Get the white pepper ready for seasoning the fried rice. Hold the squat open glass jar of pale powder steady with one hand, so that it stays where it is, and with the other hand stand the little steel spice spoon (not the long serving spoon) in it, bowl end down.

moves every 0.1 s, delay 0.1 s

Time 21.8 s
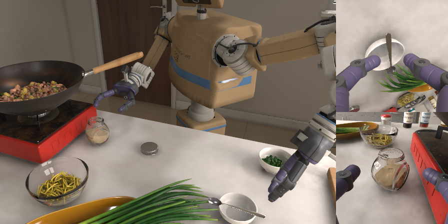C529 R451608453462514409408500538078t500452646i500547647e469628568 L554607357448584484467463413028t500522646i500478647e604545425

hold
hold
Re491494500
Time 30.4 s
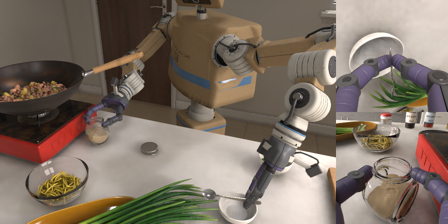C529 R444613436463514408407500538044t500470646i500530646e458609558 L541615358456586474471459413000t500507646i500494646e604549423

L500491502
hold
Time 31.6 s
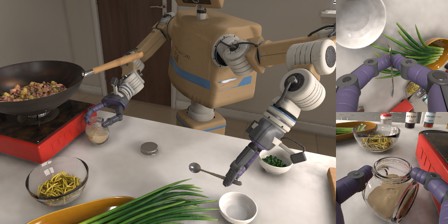C529 R444613436463514408407500538044t500470646i500530646e458609558 L530605364441577477452444432000t500507646i500494646e607549425

L478486515489516506500
L477486515489516506500
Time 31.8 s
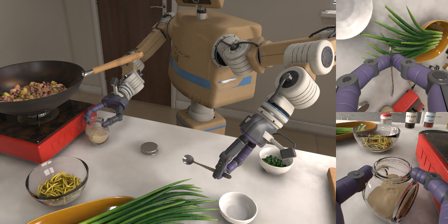C529 R444613436463514408407500538044t500470646i500530646e458609558 L526603367435573478448437443000t500507646i500494646e608551426

L477487516488515506500
L477487516487515506500
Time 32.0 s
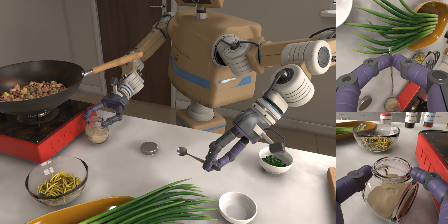C529 R444613436463514408407500538044t500470646i500530646e458609558 L520600370430569480444430455000t500507646i500494646e609552426

L477486517486515506500
L477487517487514506500
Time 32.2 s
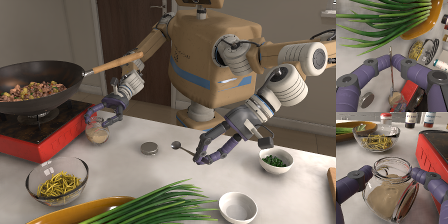C529 R444613436463514408407500538044t500470646i500530646e458609558 L515598373425564482443424468000t500507646i500494646e609553426

L476487518486514506500
L476487519486513506500
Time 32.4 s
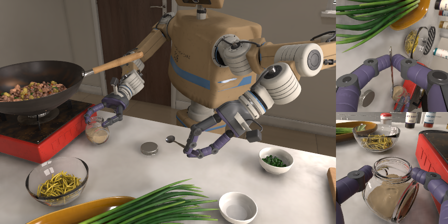C529 R444613436463514408407500538044t500470646i500530646e458609558 L510595376421559484444420481000t500507646i500494646e609554426

L476487519485513505500
L475487520485513505500
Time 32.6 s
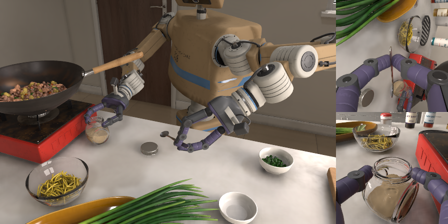C529 R444613436463514408407500538044t500470646i500530646e458609558 L505593380417554485446416495000t500507646i500494646e609555425

L475488520485512505500
L474488521484512506500e493510490
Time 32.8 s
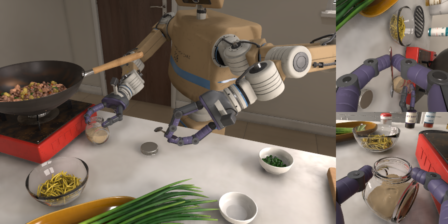C529 R444613436463514408407500538044t500470646i500530646e458609558 L500590384414550488448415509000t500507646i500494646e608556424

L474489522484511505500
L473491523484511505500
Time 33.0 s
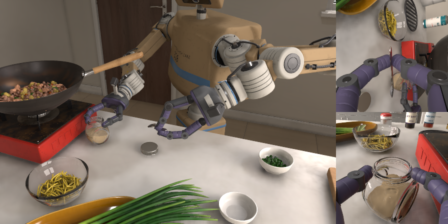C529 R444613436463514408407500538044t500470646i500530646e458609558 L494588388412546490453415524000t500507646i500494646e607557422

L472492524483511505500
L473493524483511504500
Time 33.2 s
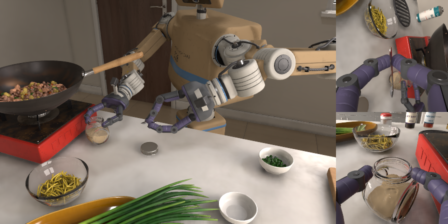C529 R444613436463514408407500538044t500470646i500530646e458609558 L488586392409541492459417537000t500507646i500494646e605559420

L473494525483510503500
L473494526483510504500
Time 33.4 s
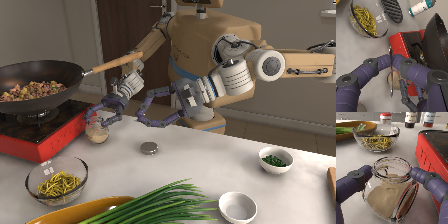C529 R444613436463514408407500538044t500470646i500530646e458609558 L482585397408538494465421550000t500507646i500494646e602560417

L473494527483510504500
L474494527483509503500
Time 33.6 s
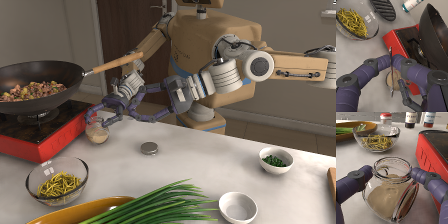C529 R444613436463514408407500538044t500470646i500530646e458609558 L476584403406535496470427562000t500507646i500494646e598563414

L475494528482509503500
L476494528482509504500
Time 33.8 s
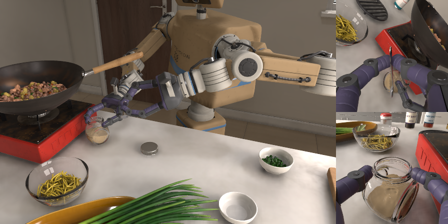C529 R444613436463514408407500538044t500470646i500530646e458609558 L471583408405533499477435573000t500507646i500494646e593566411

L477495528482508503500
L477495527482508503500
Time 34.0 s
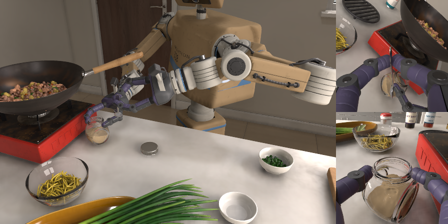C529 R444613436463514408407500538044t500470646i500530646e458609558 L465582414405530501483445582000t500507646i500494646e587569408

L478495528481508503500
L478496528481507503500
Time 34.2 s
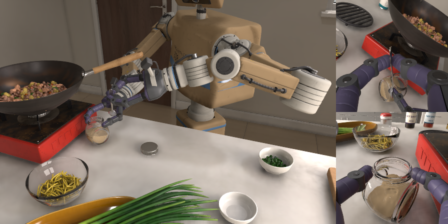C529 R444613436463514408407500538044t500470646i500530646e458609558 L460582419404528502489456589000t500507646i500494646e580573405

L479498527481506502500
L481500525481506501500
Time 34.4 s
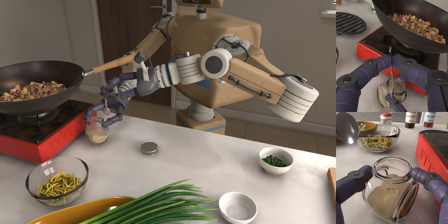C529 R444613436463514408407500538044t500470646i500530646e458609558 L456581425404527504495469595000t500507646i500494646e573577403

L484501522483505501500
L486503518485504500500
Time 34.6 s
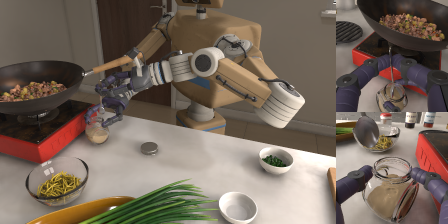C529 R444613436463514408407500538044t500470646i500530646e458609558 L451581430404526504500482598000t500507646i500494646e565580403

L490503513489503499500e481502500
L493502509492502499500
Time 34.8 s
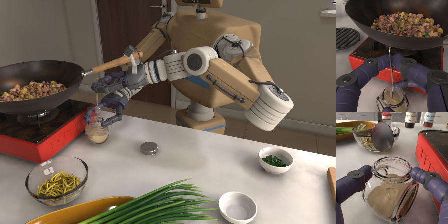C529 R444613436463514408407500538044t500470646i500530646e458609558 L448582433404527505503493600000t500507646i500494646e559582403

hold
L500499503499500500500
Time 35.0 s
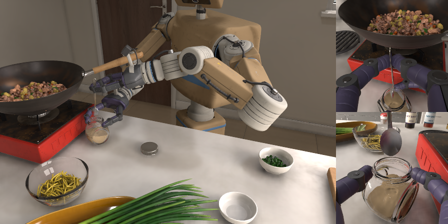C529 R444613436463514408407500538044t500470646i500530646e458609558 L446583435404528504504499600000t500507646i500494646e556582403

hold
hold
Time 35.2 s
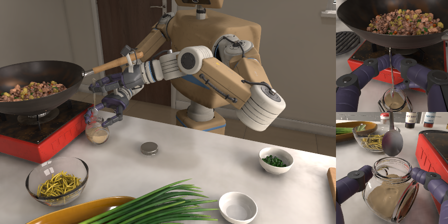C529 R444613436463514408407500538044t500470646i500530646e458609558 L446583435404528504504500600000t500507646i500494646e556582403

hold
Le504493499
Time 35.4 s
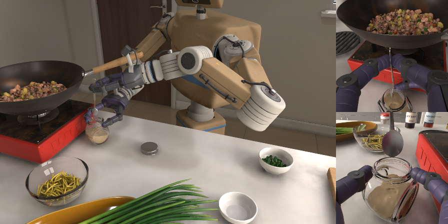C529 R444613436463514408407500538044t500470646i500530646e458609558 L446583435404528504504500600000t500507646i500494646e556582403

Re499496498 Le508484499
L501498501e508481500
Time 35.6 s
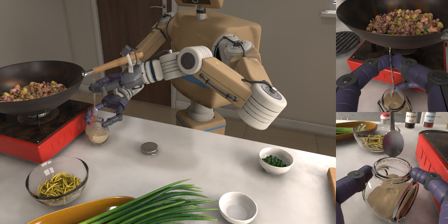C529 R444613436463514408407500538044t500470646i500530646e458609558 L446583435404528504504500600000t500507646i500494646e556581403

Le508482499
Le507483499
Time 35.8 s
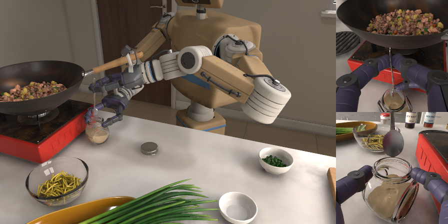C529 R444613436463514408407500538044t500470646i500530646e458608558 L446583435404528504504500600000t500507646i500494646e558577402

Le505485499
Le505486502
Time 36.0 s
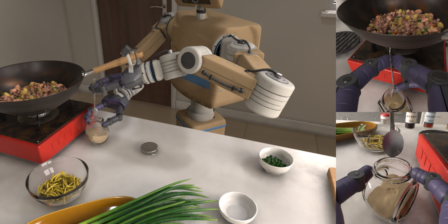C529 R444613436463514408407500538044t500470646i500530646e458608558 L446583435404528504504500600000t500507646i500494646e559573402

Le503484501
Le502486501
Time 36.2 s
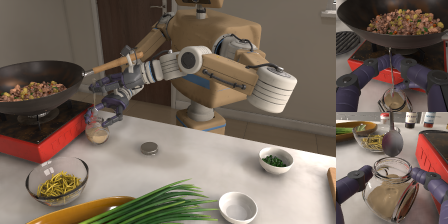C529 R444613436463514408407500538044t500470646i500530646e458608558 L446583435404528504504500600000t500507646i500494646e560570402

Le503485502
Le504485502
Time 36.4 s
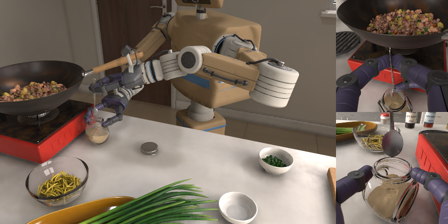C529 R444613436463514408407500538044t500470646i500530646e458608558 L446583435404528504504500600000t500507646i500494646e561567403

Le501484503
Le502483503
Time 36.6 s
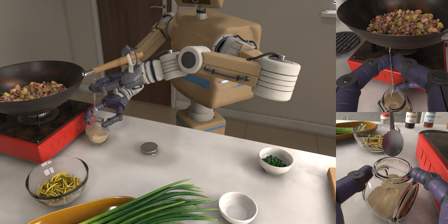C529 R444613436463514408407500538044t500470646i500530646e458608558 L446583435404527504504500600000t500507646i500494646e562563403

Le501482504
L501499502e500481505
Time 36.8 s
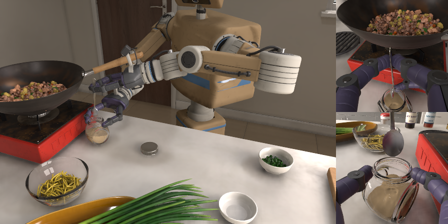C529 R444613436463514408407500538044t500470646i500530646e458608558 L446583435404527504504500600000t500507646i500494646e562559404

Le499479506
Le499477507
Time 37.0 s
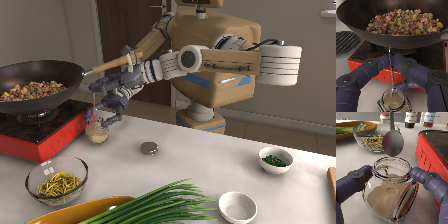C529 R444613436463514408407500538044t500470646i500530646e458608558 L446583435404527504504500600000t500507646i500494646e563556405

L500503501e497484505
L499509501e494496501
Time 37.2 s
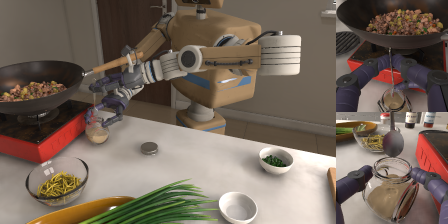C529 R444613436463514408407500538044t500470646i500530646e458608558 L446583435404527504504500600000t500507646i500494646e563551406

L498514501e493505498
L499517501e494511496
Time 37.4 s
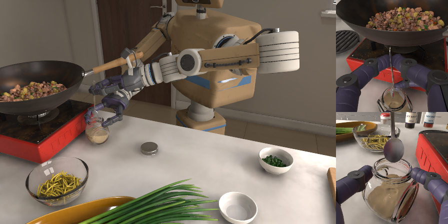C529 R444613436463514408407500538044t500470646i500530646e458608558 L446586435404528504504500600000t500507646i500494646e562549407

L501520501e494513496
L501522501e493513496
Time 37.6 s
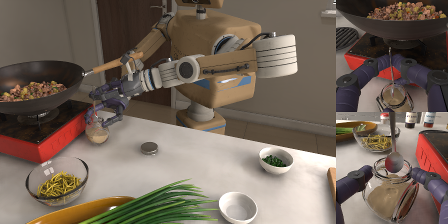C529 R444613436463514408407500538044t500470646i500530646e458608558 L445590435404528504504500600000t500507646i500494646e560551406

L501523502
L500522502
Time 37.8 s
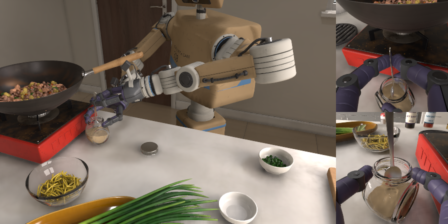C529 R444613436463514408407500538044t500470646i500530646e458608558 L446595435404528504504500600000t500507646i500494646e559553405

L500518501
L500513501500500500500
